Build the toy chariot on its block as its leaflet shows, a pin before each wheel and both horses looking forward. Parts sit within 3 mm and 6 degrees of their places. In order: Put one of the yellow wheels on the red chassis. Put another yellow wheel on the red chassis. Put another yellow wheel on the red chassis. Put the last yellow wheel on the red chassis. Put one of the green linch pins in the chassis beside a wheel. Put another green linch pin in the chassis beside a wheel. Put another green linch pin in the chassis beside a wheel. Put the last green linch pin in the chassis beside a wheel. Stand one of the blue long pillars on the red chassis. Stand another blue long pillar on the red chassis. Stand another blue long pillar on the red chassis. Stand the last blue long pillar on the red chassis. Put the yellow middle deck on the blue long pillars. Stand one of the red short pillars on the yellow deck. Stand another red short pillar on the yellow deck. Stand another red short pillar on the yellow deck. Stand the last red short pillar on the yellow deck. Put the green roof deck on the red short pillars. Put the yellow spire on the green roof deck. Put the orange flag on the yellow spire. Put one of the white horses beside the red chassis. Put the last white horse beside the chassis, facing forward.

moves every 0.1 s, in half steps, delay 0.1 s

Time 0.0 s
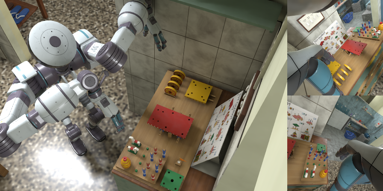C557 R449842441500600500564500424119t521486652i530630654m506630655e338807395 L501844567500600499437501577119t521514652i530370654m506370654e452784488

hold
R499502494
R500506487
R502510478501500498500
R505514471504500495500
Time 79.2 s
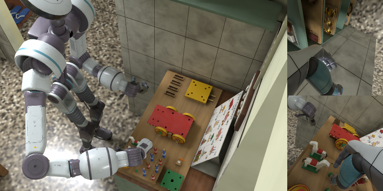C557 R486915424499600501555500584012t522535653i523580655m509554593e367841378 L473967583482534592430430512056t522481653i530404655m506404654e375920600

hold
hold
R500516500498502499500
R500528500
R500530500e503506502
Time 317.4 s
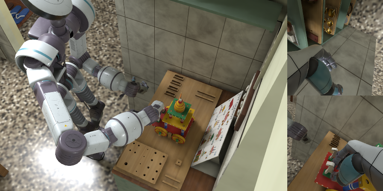C557 R503901476500600503547498588007t521544653i534570655m509572654e414802383 L473967583482534592430430512056t522481653i530404655m506404654e375920600

hold
hold
Rt501511496i499494498m499495497
Rt500504499i500498499m500498499
Rt500499500i500501500m500501500
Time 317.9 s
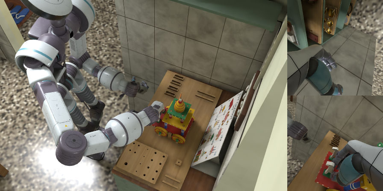C557 R503902476500600503547498588007t521543653i534570655m509572654e414803383 L473967583482534592430430512056t522481653i530404655m506404654e375920600

hold
Ri500501500m500501500
Rt500499500i500501500m500501500
Rt500497500i500503500m500503500
Rt500494500i500507500m500506500
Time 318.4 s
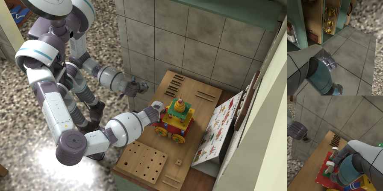C557 R503902476500600503547498588012t521541653i534573655m509574654e414803383 L473967583482534592430430512056t522481653i530404655m506404654e375920600

Rt500496500m500505500
hold
R500498500t501500500
R500484500i499500500
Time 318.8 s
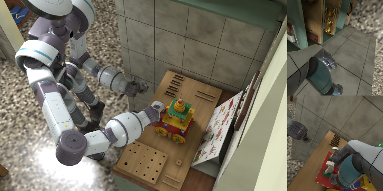C557 R503902476500600503547498588022t521537653i534579655m509579654e414803383 L473967583482534592430430512056t522481653i530404655m506404654e375920600

R498466499e494476498
R500448497
R497438498
R490424490
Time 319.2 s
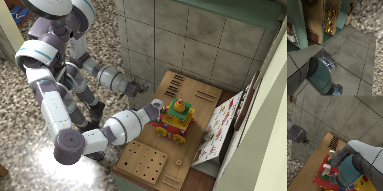C557 R503893475500600503547498588022t521537653i533579655m509579654e412798382 L473967583482534592430430512056t522481653i530404655m506404654e375920600

R480414477t500498500i500502500m500502500e455462483
R455424450t500494500i500506500m500505500
R431444429t500491500i500509500m500509500
R418464416t500489500i500510500m500510500e381502464
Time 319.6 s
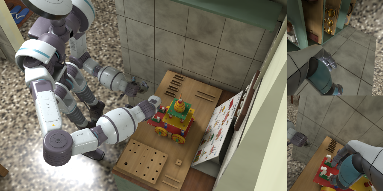C557 R494878467501600502547498588032t521532653i533584655m509584654e397793377 L473968583482534592430430512056t522481653i530404655m506404654e375920600

R426470422t500489500i500511500m500511500e391500471
R449478445499500502500t500489500i500511500m500511500
R474486472t500489500i500511500m500511500
R492492491t500489500i500511500m500511500
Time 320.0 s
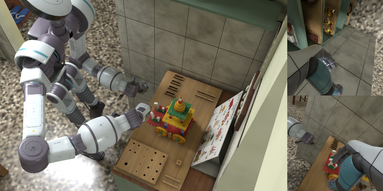C557 R483873455501600502547497588056t521520653i533597655m509597654e381793373 L472967583482534592430430512056t522481653i530404655m506404654e375920600

R498498499
hold
hold
hold
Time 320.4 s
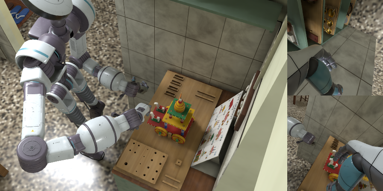C557 R483873454500600502547498588074t521511653i533605655m509605654e379793373 L473967583482534592430430512056t522481653i530404655m506404654e375920600

hold
hold
hold
hold
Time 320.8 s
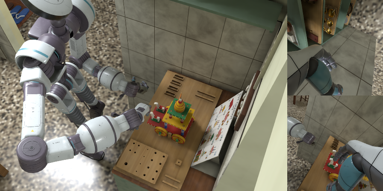C557 R483873454500600502547498588074t521511653i533606655m509606654e379793373 L473967583482534592430430512056t522481653i530404655m506404654e375920600

hold
hold
hold
hold
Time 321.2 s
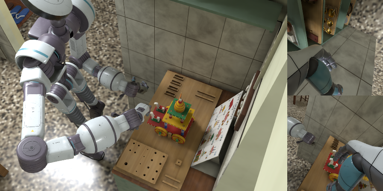C557 R483873454500600502547498588074t521511653i533606655m509606654e379793373 L473967583482534592430430512056t522481653i530404655m506404654e375920600

hold
hold
hold
hold
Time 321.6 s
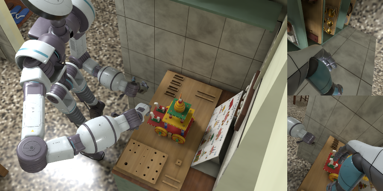C557 R483873454500600502547498588074t521511653i533606655m509606654e379793373 L473967583482534592430430512056t522481653i530404655m506404654e375920600

done
